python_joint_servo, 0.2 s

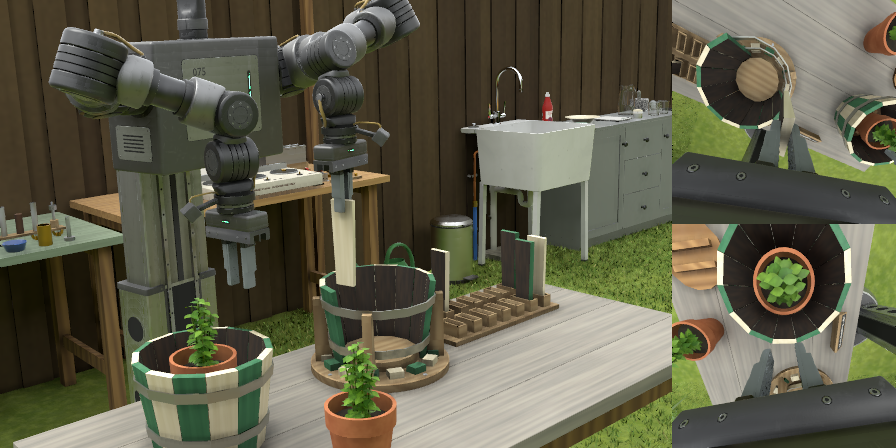R joints 103 40 -118 117 -67 -1 -105, 460 -280 277, 1 0 -100, -100 0 -1, 30. L joints 109 -4 -108 94 -70 18 11, 476 -20 362, 0 0 -100, 6 -100 0, 11. Torso joints 893. Base. Camera 1523 -1237 684, -64 73 -22, 76 65 -4
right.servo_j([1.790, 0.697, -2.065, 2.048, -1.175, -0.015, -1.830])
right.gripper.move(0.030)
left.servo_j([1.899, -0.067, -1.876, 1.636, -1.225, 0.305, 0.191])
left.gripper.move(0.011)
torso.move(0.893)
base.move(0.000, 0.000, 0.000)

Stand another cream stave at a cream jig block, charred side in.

right.servo_j([1.790, 0.696, -2.065, 2.048, -1.175, -0.015, -1.829])
left.servo_j([1.900, -0.066, -1.876, 1.637, -1.226, 0.306, 0.192])
left.gripper.move(0.000)
